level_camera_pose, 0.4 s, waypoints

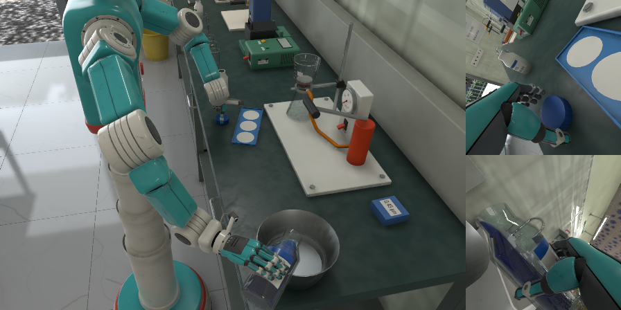R 65 597 391, 67 66 -34, 55 -74 -39, 58, tips 11 -5 82, 14 64 84, 3 64 83, -8 63 80, -18 62 71. L -37 717 1044, 0 100 0, -2 0 -100, 59, tips 10 4 82, 14 -64 83, 2 -65 83, -9 -64 80, -18 -63 70. Camera 741, 0 65 76, 100 0 0
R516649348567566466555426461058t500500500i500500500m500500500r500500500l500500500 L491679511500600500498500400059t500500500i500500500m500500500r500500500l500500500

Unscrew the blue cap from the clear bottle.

R516649348566567466556426462044t501541495i500480500m501486499r500495500l500499500 L487665510520598505498506400056t500499500i500501500m500501500
